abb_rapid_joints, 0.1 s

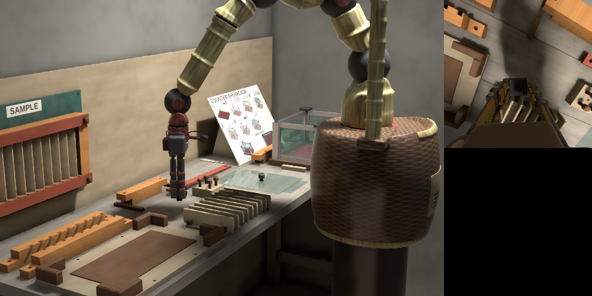R joints -30 28 45 75 0 32 8, 546 297 940, 1 1 -100, 36 -93 0, 43. Torso joints 391. Base. Camera -380 1958 1556, 41 -88 -25, -91 -42 -1
MoveAbsJ [-29.8,27.7,44.7,75.1,0.3,31.6,8.1], vmax, fine, tool0;
g_MoveTo 42.6;
Set_torso [391.2];
Set_base [0.0,0.0,0.0];

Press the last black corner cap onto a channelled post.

MoveAbsJ [-27.1,22.7,44.9,79.2,0.4,32.9,5.6], vmax, fine, tool0;
g_MoveTo 33.6;
